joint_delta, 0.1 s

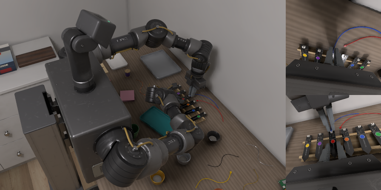R joints 57 -13 -87 78 -38 -86 -58, 544 163 25, 81 7 -59, 9 -100 0, 22. L joints 92 8 -117 55 -73 21 143, 620 169 32, -11 -1 -99, 8 -100 0, 7. Torso joints 761. Base. Camera -58 -651 1075, 30 63 -71, 90 -44 -1

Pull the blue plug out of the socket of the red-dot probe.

R498501500502499499500491 L499487489467501514483493 B500500500
